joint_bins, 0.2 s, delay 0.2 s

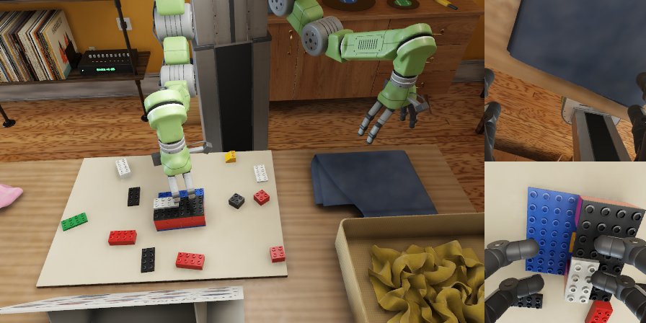R joints 9 -11 44 85 105 165 92, 452 -258 89, 0 0 -100, 100 6 0, 46, tips 18 -29 131, 18 33 134, -18 32 134, -18 -28 130. L joints 21 -29 84 60 115 154 -164, 427 327 144, 0 0 -100, 20 -98 0, 126, tips 18 74 147, 18 -74 147, -18 -74 147, -18 74 147. Torso joints 727. Base. Camera 1119 -237 824, -69 15 -71, 23 97 -2

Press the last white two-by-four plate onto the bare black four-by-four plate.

104 119 130 131 138 119 99 86 128 128 128 128 128 128 128 128 128 128 128 128 128 128 128 128 128 128 128 255 128 128 128 128 128 128 128 128 128 128 128 128 128 128 128 128
